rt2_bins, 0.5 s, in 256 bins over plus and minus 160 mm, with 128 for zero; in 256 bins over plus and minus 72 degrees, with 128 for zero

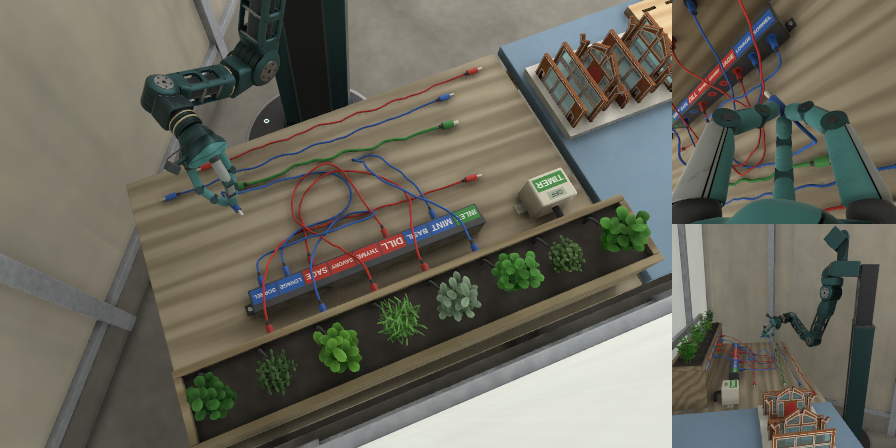R 525 -91 121, 58 39 -71, -41 -61 -67, 6, tips 0 -14 152, 9 5 152, -8 5 152. Base. Camera 938 197 1057, -36 -6 -93, -6 100 -4

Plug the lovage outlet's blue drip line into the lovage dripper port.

0 194 106 137 126 124 114 255 128 128 128 128 128 128 128 128 128 128 128 128
